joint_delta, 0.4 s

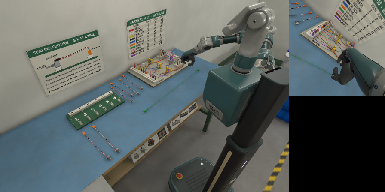R joints 109 56 -112 120 64 -57 55, 526 -135 948, 1 -5 -100, 95 31 0, 8, tips 18 30 106, 18 64 108, 7 43 74, -10 40 66, -21 39 59. Torso joints 641. Base. Camera -334 630 1608, 68 -34 -65, -45 -89 -1

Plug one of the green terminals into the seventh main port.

R476358533545462463712500t500500500i500500500m500500500r500500500l500500500 B500500500
